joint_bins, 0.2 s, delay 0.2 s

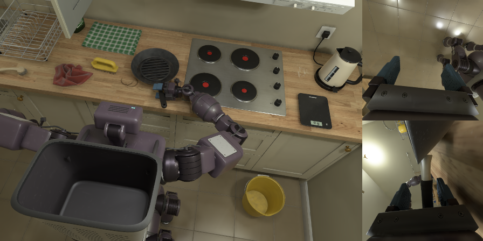R joints 51 46 -51 95 -44 40 13, 597 -30 967, -1 98 -18, -6 -18 -98, 60. L joints 28 101 -83 118 61 -29 43, 275 530 771, -1 0 -100, 0 -100 0, 94. Torso joints 225. Camera -258 -222 2134, 51 3 -86, 14 -99 6

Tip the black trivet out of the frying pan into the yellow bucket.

128 128 128 129 127 126 129 54 128 128 128 128 128 128 128 255 128
